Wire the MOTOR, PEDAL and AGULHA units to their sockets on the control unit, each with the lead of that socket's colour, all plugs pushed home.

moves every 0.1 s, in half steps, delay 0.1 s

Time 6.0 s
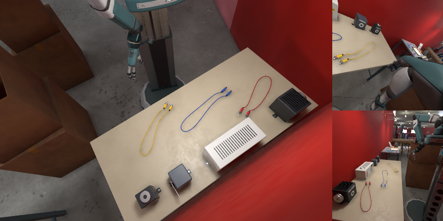C564 R437705417500600500460500409096t515488623i521606624m504606625e429574406

hold
Rm500498500
Ri498500500m500481499
Ri496500500m500456485
Ri495500500m501445462
Rm502458456
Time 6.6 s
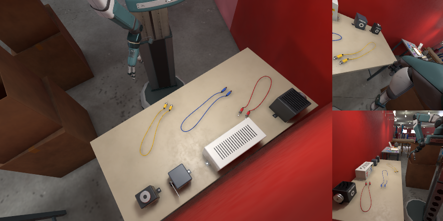C564 R437705417500600500460500409081t515488623i518606624m504562610e429574406

Ri498500500m502482468
hold
Rm500499494
Rm500500496
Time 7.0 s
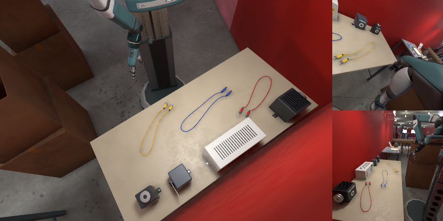C564 R437705417500600500460500409072t515488623i516605624m506544578e429574406

hold
Rm500500498
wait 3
R494502499500502500500t500505501i499496501
R481506496500504502500t500511501i499490501
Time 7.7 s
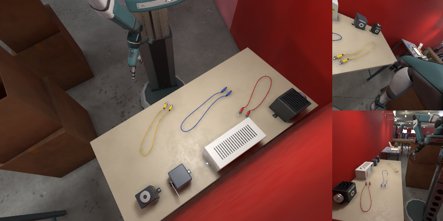C564 R437705417500600500460500409072t515488623i516605624m506544574e429574406

R447512495502502512500t500513501i500489501
R410520491505500522500t500513500i500487500
R383526487508496529500t500512500i500487500
R371530486510492533500t500513500i500487500
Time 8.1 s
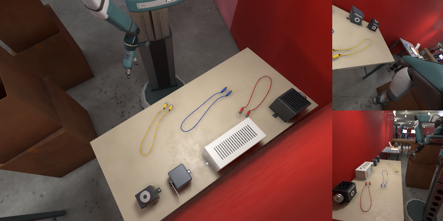C564 R424708415490599502459497409049t515503624i515590625m506544574e416576412

R367530485513486537500t500514500i500487500
R365530485515484538500t500512500i500488500
R371530488515484534500t500510500i500489500
R382526489516486530500t500507500i500495500
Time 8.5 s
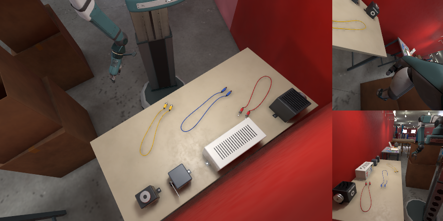C564 R395715412465593508469497405025t515518624i515574625m506544574e404580421

R408520492511490523500t500502500i500496500
R439512496508496513500t500503500
R470506500503498506500t501507498i501490498m500500499
Rt500501500i500499500m500500501
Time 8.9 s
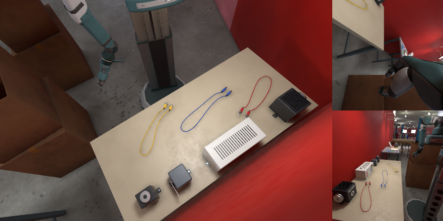C564 R378718410452587513475500403018t515523624i515569625m506543574e399583425

hold
R500500500500500500500t499498501m500500501
hold
B498500506
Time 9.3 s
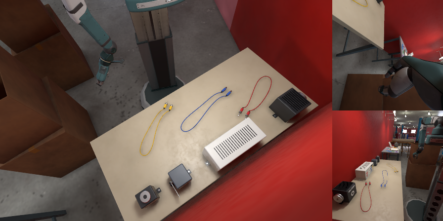C564 R377718410452587513475500403017t515524624i515569625m506543575e399583425

B496500516
B493500529
R502498500 B490500540
B486499551
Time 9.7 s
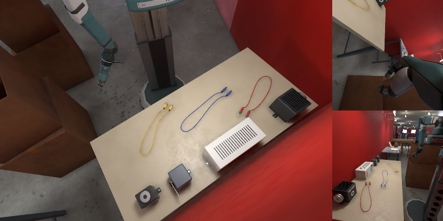C564 R381718408451587511479500402016t515524625i515569625m506543575e402583424

R502500500 B484499560
B482499568
B480499573
B479499578
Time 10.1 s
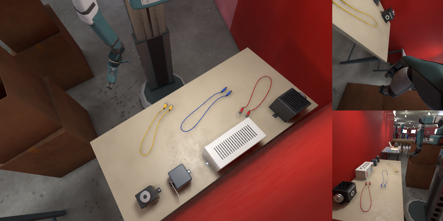C564 R398718402450587501499500400016t515525625i515569625m506543575e417583422

B479498581
B478498582
R502500500 B478498580
B479498576
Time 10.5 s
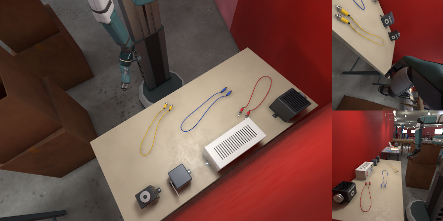C564 R416718399451587490519500402016t515525625i515569625m506543575e429583422

B481499572
B483499565
R500500498 B485499557
B487499549
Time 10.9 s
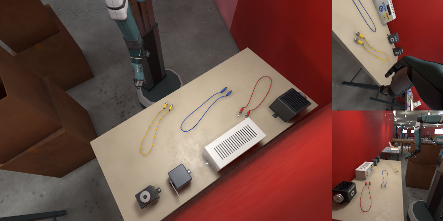C564 R435718400454587480539500408016t515525625i515569625m506543575e443583425

B490499538
R500500500 B493499526
B496500514
R498500500 B501500506
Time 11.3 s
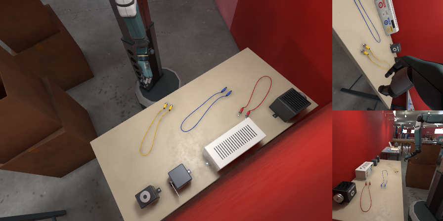C564 R445718402457587475550500413016t515525625i515569625m506543575e450583428

R498500500 B509500506
B519500512
B530500520
R506502497 B539501528
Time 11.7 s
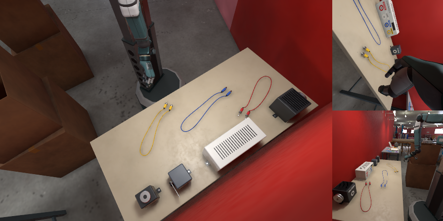C564 R452718400457587474552500415016t515525625i515569625m506543575e459583424

B547501534
B555502538
B561502540
B566502544
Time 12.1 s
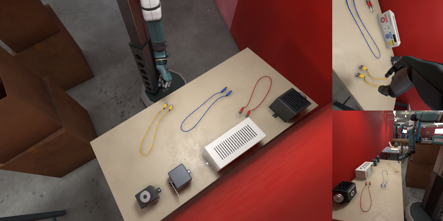C564 R477718391460587471559500419016t515525625i515569625m506543575e479583417

B570503546
B572503548
B571503547
B570503546
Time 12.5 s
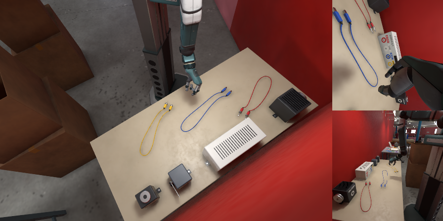C564 R523718381464587465570500429016t515525625i515569625m506543575e526583406

B567503545
B563503541
B557502537
B550502531
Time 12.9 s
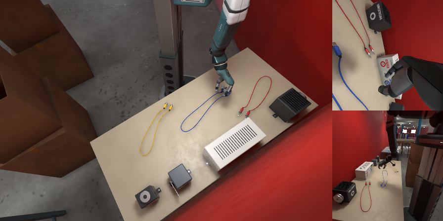C564 R560718378469587461578500437016t515525625i515569625m506543575e555583404

B541501526
B532501521
B523501515
R496498501 B513501508
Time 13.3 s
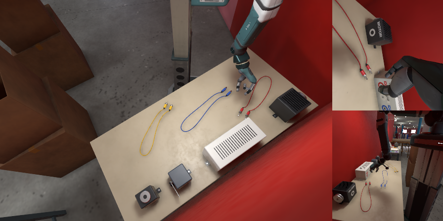C564 R588718379472587459583500444016t515525625i515569625m506543575e582583404

hold
hold
hold
hold
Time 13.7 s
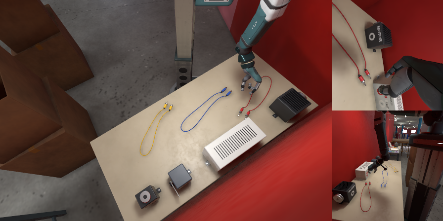C564 R590718379472587458584500445016t515525625i515569625m506543575e583583404

hold
R508514487 B500500500
R518530471502500498500
R532554453504500498500
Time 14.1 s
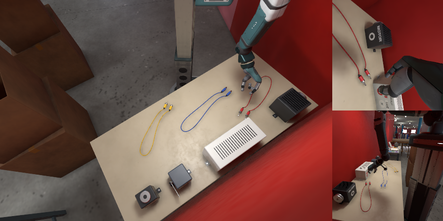C564 R591719378472587458584500445016t515525625i515569625m506543575e583584404

R543572440504500498500
R541586440504500498500
R534588449504502498500
R522572467
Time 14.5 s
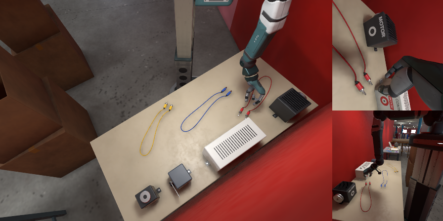C564 R599736365473588461583501444016t515525625i515569625m506543575e585602403

R512550484
R505526495
hold
R502500500
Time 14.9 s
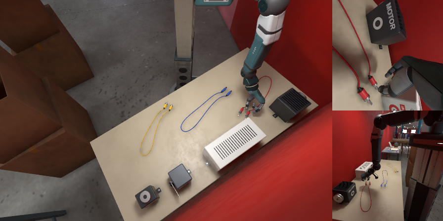C564 R601745362474589462583500444016t515525625i515569625m506543575e585609404

hold
hold
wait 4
R500526498504504498500t500502500
R499552496507508495500
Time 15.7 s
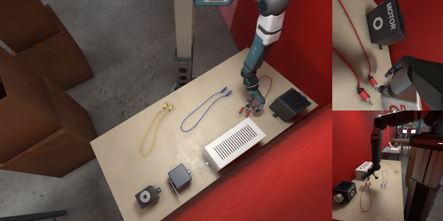C564 R601747362474589463582500443016t515525625i515569625m506543575e585611404

R498558496505508495500t500506499i500496499m500500499
R497546494502506498500t500501500i500499500
R498526498t500499500
hold
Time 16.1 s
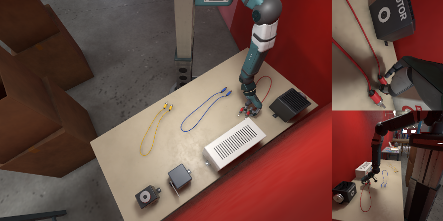C564 R601756361474591466580500440012t515528624i516567625m506543574e584619405

R500500500500500500500
R502502500t500505500i499496500
Rt500505500
Rt500505500i500496500
Rt501505500i501495500m500500501
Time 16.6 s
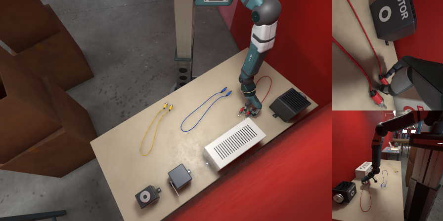C564 R601757361475591466580500440009t514530624i515565626m506543574e583620405

Rt501505500i501494500
Rt501505500i501494500
R498502502t500505500i501493500
R496498502t500503499i500495498
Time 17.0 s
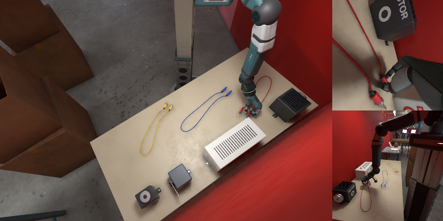C564 R601756361475591466580500440004t515534625i515563626m506543574e583620405

R492482501t501507498i502491497m500500498
R488460498500500502500t501510496i502489496m500500497
R471448496500488516500t501507497i501494498
R455448498500474532500t500505498i500495498m500500497
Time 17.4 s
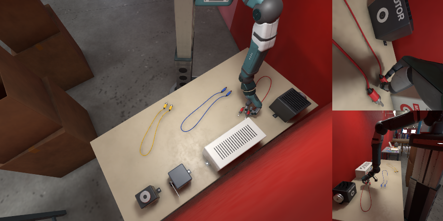C564 R599751361473590466580501440002t515534624i516560626m506543572e583613403

R451462496501464542500t501506498i501494498m500500497
R453476496504456544500t501508498i501493498m500500497
R455486496504452546500t501509498i501492498m500500497
R455490494504450544500t501511497i501490497m500500497
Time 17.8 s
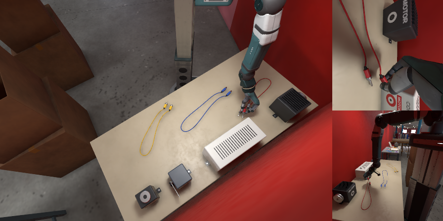C564 R589744360459580457590527465003t515534624i516560625m506544569e579604401

R457496493505450542500t501509497i501491497m500500497
R457498493507448539500t501505499i501495499m500500497
R457500491509446539500m500501498
R457502491511446537500
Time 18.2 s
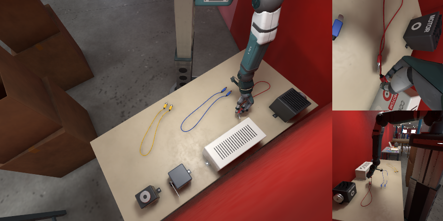C564 R581743358455570445586551494003t515534624i515560625m506544566e576602400

R456508488510448533500t500507498i501493498
R459512483510452529500t500505498i501494498
R473518477507468519500m500500501
R487518474503484510500t500506498
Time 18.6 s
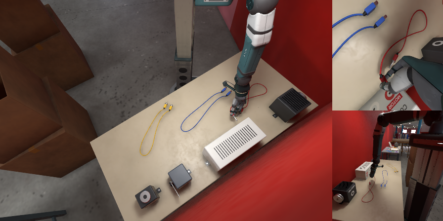C564 R572744355463564432564570531004t516534624i516561626m506545565e571604398

R494514483502494504500i500495499
R497504492t500506499
hold
Rt500505499i501494498
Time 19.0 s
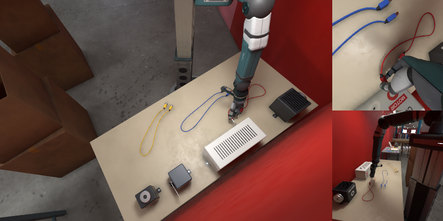C564 R571747352464564432561571535003t515534624i515561626m506545566e570607398

hold
hold
hold
hold
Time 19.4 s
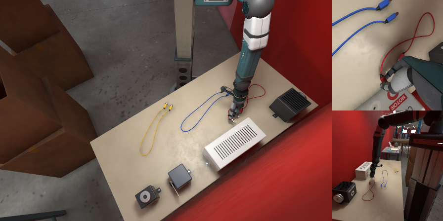C564 R571746352464564432561571534003t515534624i515561626m506545566e570606398

hold
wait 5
R505500493500494502500
R510500487501488504500
R512500484501488504500
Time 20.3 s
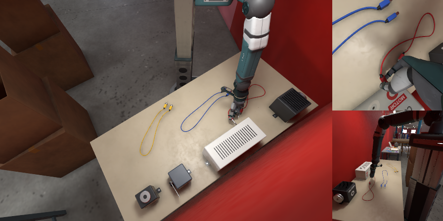C564 R572746351465563431559572536003t515534624i515561626m506545566e570607398

R510500487
R507500489
R507498489
hold
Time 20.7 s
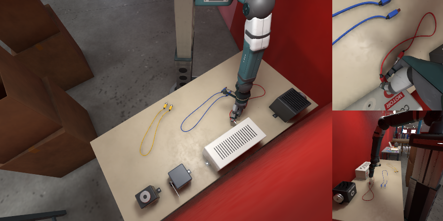C564 R574746348467563430557573539003t515534624i515561626m506545566e571608399

hold
hold
R503500494t500509497i501491497
R506498487t501512496i502488496m500500499
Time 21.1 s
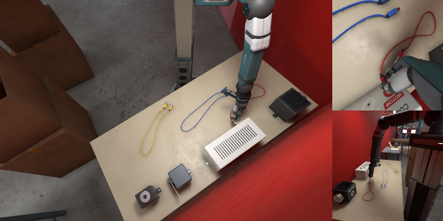C564 R574746347467563430557572539003t515534624i515561626m506545566e571608399

R510498485m500500498
R512498482500500500500t500514496i502486496
R512498480t500516494i502484494m500500498
R511498478t500519493i503481493
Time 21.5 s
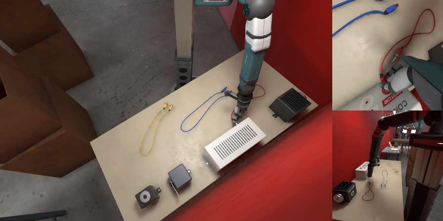C564 R576746345467564430557572539002t516535624i515560625m507545564e571609399

R511496476t501521492i504478492
R513496474t500523490i504476490
R515496474t500525489i504474488
R513498476i502473487
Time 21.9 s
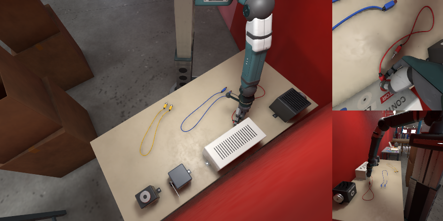C564 R578746342468564430557572539001t519537624i521561626m507545563e572610399

R508498481
R506498483498500500500
hold
hold
R505498489
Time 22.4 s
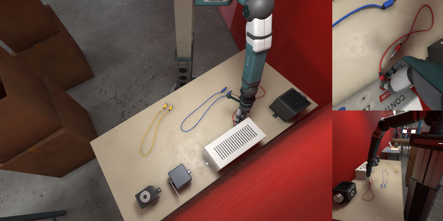C564 R578746341467564431557572540001t518537623i517561626m507545563e572611399

R501498494
R498498498
R496496502
hold
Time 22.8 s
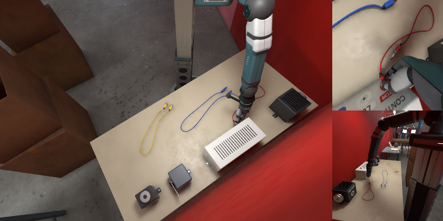C564 R578746342468564430557572539001t516537623i517561626m507545563e572610399

R498498502
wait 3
R500498500t501513495i502484494
R500498498t500501500i500498500
Rt500498500i500502500
R500496502t500499500i500500499
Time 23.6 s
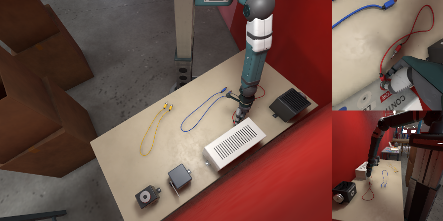C564 R577746342468564430557572539002t516537623i516562626m507545563e572610399

R504486514500498500500t500497500i500501499
R506476529t500499500i500499500
R507470537500496500500t500491500i500507500m500499504
R506472533t499491501i499505500m500500506
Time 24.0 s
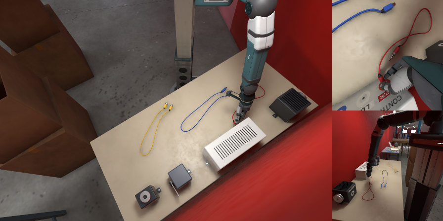C564 R578742346468564430557572539005t516534624i516564626m507545563e573603399

R505482520t499492501m500500506
Rm500500506
Rt500498500m500499505
hold
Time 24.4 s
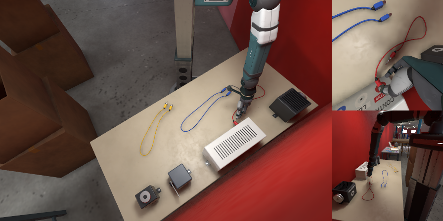C564 R579739349469563429557572540016t515526625i515569626m507544571e574600399

R500498502t500499500
R505482507498506496500m500500501
R510468513495514493500
R519468520492530483500
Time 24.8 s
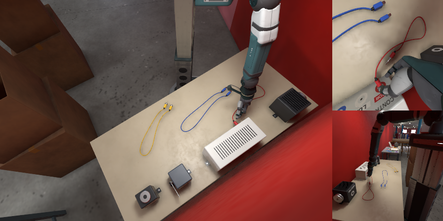C564 R579738350469563429558572539016t515525624i515569626m507543573e574599399

R524480527488546473500
R526490531485554466500
R528498531487556459500
R526504531488556457500
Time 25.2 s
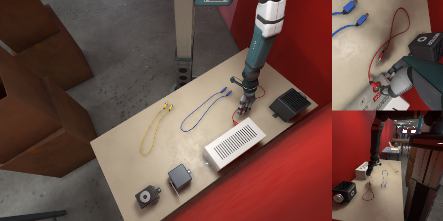C564 R584733356459565436580559509017t515524624i515569626m507543574e578594401

R524508531490554455500
R524514531490552453500
R524518529492550451500
R522526529494546450500
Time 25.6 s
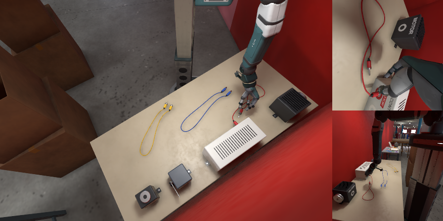C564 R589736363460575448591529471017t515524624i515569626m507543574e581598402

R519532526494540454500
R515540520496528466500
R509540511497514480500
R505528505499506492500
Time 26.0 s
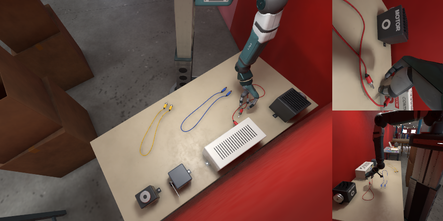C564 R592742367469583454586504449017t515524624i515569626m507543574e582607402

hold
hold
hold
hold
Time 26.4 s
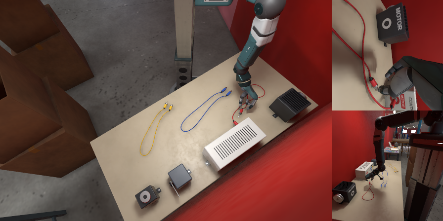C564 R593745368471584455585500447017t515524624i515569626m507543574e582611403

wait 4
R500514498496498501500t501501500i500499500
R497532494494498503500t501502500i500498500
R493544493494498503500t500506499i500494499
R493544491t500501500i500499500
